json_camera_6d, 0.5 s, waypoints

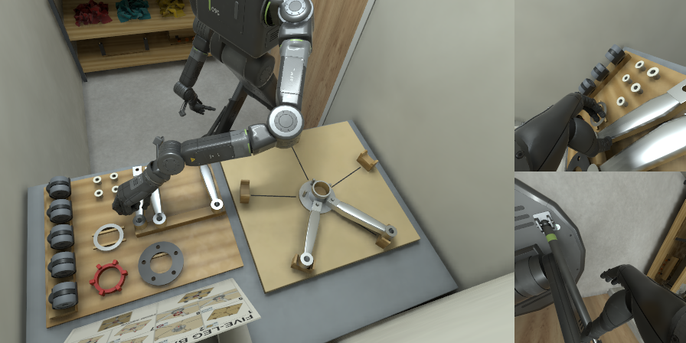R -260 -319 1710, 77 22 60, -61 -1 79, 96, tips 15 -12 123, 21 106 124, 4 106 125, -12 107 122, -28 104 102. L -354 105 944, -17 70 69, 92 -13 36, 36, tips 16 -22 125, 24 -73 126, 6 -73 126, -10 -40 66, -22 -39 60. Base. Camera 1776, 11 -54 -84
{"right": {"position": [-0.260, -0.319, 1.710], "rotation": [-0.179, 0.975, -0.132, -0.615, -0.006, 0.789], "gripper": 0.096, "thumb": [0.015, -0.012, 0.123], "index": [0.021, 0.106, 0.124], "middle": [0.004, 0.106, 0.125], "ring": [-0.012, 0.107, 0.122], "little": [-0.028, 0.104, 0.102]}, "left": {"position": [-0.354, 0.105, 0.944], "rotation": [-0.346, -0.697, 0.628, 0.923, -0.134, 0.360], "gripper": 0.036, "thumb": [0.016, -0.022, 0.125], "index": [0.024, -0.073, 0.126], "middle": [0.006, -0.073, 0.126], "ring": [-0.010, -0.040, 0.066], "little": [-0.022, -0.039, 0.060]}, "base": [0.000, 0.000, 0.000]}

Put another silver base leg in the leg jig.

{"right": {"position": [-0.260, -0.319, 1.711], "rotation": [-0.179, 0.975, -0.133, -0.615, -0.005, 0.789], "gripper": 0.096, "thumb": [0.015, -0.012, 0.123], "index": [0.021, 0.106, 0.124], "middle": [0.004, 0.106, 0.125], "ring": [-0.013, 0.107, 0.122], "little": [-0.028, 0.104, 0.102]}, "left": {"position": [-0.368, 0.050, 0.980], "rotation": [-0.347, -0.696, 0.629, 0.922, -0.131, 0.364], "gripper": 0.037, "thumb": [0.015, -0.021, 0.125], "index": [0.024, -0.074, 0.126], "middle": [0.006, -0.073, 0.126], "ring": [-0.010, -0.041, 0.066], "little": [-0.021, -0.039, 0.060]}, "base": [0.000, 0.000, 0.000]}
